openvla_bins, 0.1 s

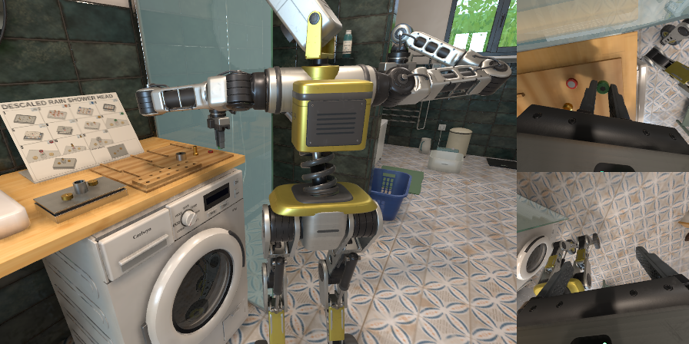R 487 -270 988, 2 93 37, 100 -4 5, 110. L -161 -116 1152, 2 93 37, 55 30 -78, 21. Base. Camera 1257, -2 -93 -37

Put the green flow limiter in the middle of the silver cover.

128 128 128 128 128 128 255 119 123 115 128 128 128 0 128 128 128
